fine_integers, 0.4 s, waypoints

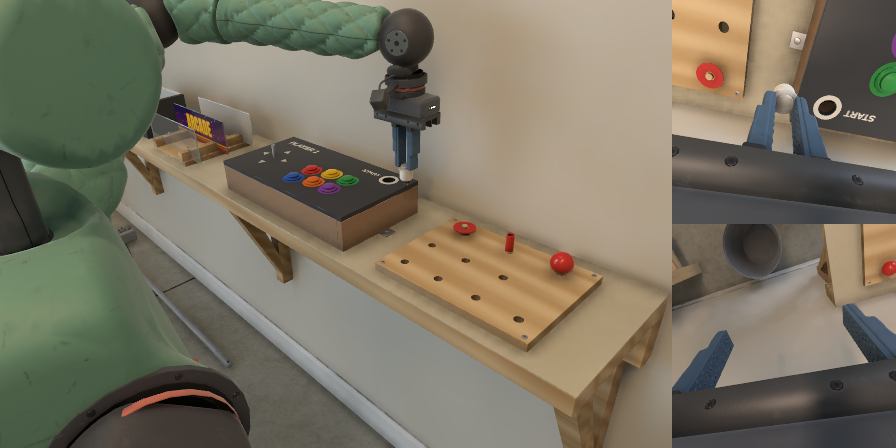R 657 -341 320, 0 0 -100, 0 100 0, 110. L 653 195 135, 0 0 -100, -7 100 0, 17. Camera 60 -426 491, 50 72 -49, 80 -60 -7
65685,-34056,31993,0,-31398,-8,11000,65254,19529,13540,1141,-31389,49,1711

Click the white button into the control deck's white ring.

65679,-33972,31981,0,-31403,12,11000,67063,26166,13375,1139,-31406,-7,912
